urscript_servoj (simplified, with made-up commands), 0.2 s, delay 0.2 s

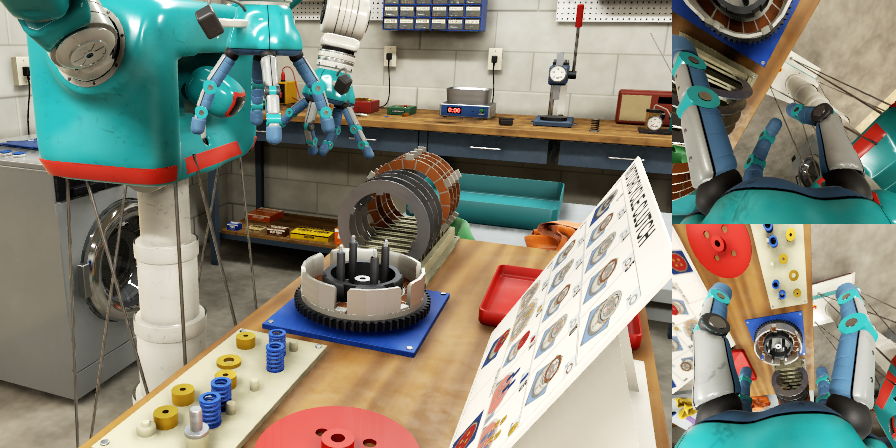R joints 128 93 -122 112 -65 83 93, 382 -405 1150, -1 0 -100, -50 87 1, 126, tips 0 -73 123, 72 0 123, 0 72 123, -72 0 123. L joints 129 16 -112 90 -31 51 -40, 341 -79 1071, -15 -14 -98, -28 -94 18, 12, tips 0 13 123, 95 0 110, 0 -13 123, -96 0 109. Torso joints 507. Base. Camera 657 -1074 1242, -26 92 -28, 96 28 2
right: servoj([2.2408, 1.6201, -2.1207, 1.9534, -1.1383, 1.4417, 1.6309])
right: rq_move(0)
right: set_thumb([0.000, -0.073, 0.123])
right: set_index([0.072, 0.000, 0.123])
right: set_middle([0.000, 0.072, 0.123])
right: set_ring([-0.072, 0.000, 0.123])
left: servoj([2.2510, 0.2869, -1.9484, 1.5733, -0.5415, 0.8919, -0.7016])
left: rq_move(231)
left: set_thumb([0.000, 0.013, 0.123])
left: set_index([0.095, 0.000, 0.110])
left: set_middle([0.000, -0.013, 0.123])
left: set_ring([-0.096, 0.000, 0.109])
set_torso([0.507])
set_base([0.000, 0.000, 0.0000])

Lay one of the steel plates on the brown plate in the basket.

right: servoj([2.2383, 1.6195, -2.1220, 1.9548, -1.1399, 1.4379, 1.6316])
left: servoj([2.1447, 0.3213, -1.8227, 1.5044, -0.9158, 1.0615, -0.4146])
left: set_thumb([0.000, 0.013, 0.124])
left: set_index([0.097, 0.000, 0.108])
left: set_middle([0.000, -0.012, 0.123])
set_torso([0.508])
